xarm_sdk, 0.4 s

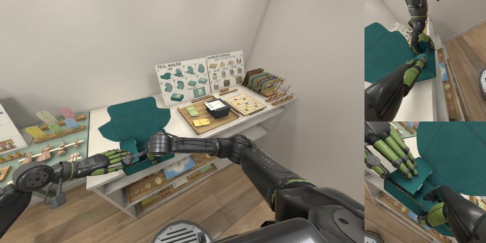R 425 55 877, -8 2 -100, 94 33 -7, 51, tips 16 22 126, 21 84 127, 4 92 126, -13 94 121, -28 95 107. L 382 229 890, 6 -10 -99, -54 83 -12, 30, tips 55 -104 74, 27 -144 96, 5 -155 100, -18 -145 96, -40 -123 85. Base. Camera 103 -17 1403, 71 -16 -69, -22 -98 0
right.set_servo_cartesian([424.8, 55.1, 877.3, -176.1, -2.8, 109.2])
right.set_gripper_position(450)
right.move_thumb(15.8, 22.3, 126.0)
right.move_index(20.6, 84.0, 127.4)
right.move_middle(4.5, 92.3, 125.7)
right.move_ring(-12.5, 94.2, 121.4)
right.move_little(-27.6, 94.8, 107.1)
left.set_servo_cartesian([382.4, 229.0, 890.0, -173.2, 0.0, -146.8])
left.set_gripper_position(270)
left.move_thumb(55.2, -103.8, 74.1)
left.move_index(26.8, -143.6, 96.4)
left.move_middle(5.3, -155.0, 100.3)
left.move_ring(-18.1, -145.0, 95.5)
left.move_little(-39.8, -123.1, 85.0)
base.move(0.0, 0.0, 0.0)

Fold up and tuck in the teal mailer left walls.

right.set_servo_cartesian([413.6, 73.6, 937.8, -179.3, -12.2, 102.1])
right.set_gripper_position(677)
right.move_thumb(15.2, -0.2, 124.4)
right.move_index(20.5, 91.2, 125.9)
right.move_middle(4.5, 91.4, 125.5)
right.move_ring(-12.5, 91.2, 121.4)
right.move_little(-27.5, 92.9, 107.3)
left.set_servo_cartesian([381.8, 230.3, 888.5, -173.7, 0.0, -146.7])
left.set_gripper_position(245)
left.move_thumb(55.7, -103.8, 73.6)
left.move_index(26.8, -143.7, 95.9)
left.move_middle(3.5, -149.7, 106.9)
left.move_ring(-18.1, -144.3, 97.9)
left.move_little(-40.1, -122.8, 84.9)
base.move(0.0, 0.1, 0.0)
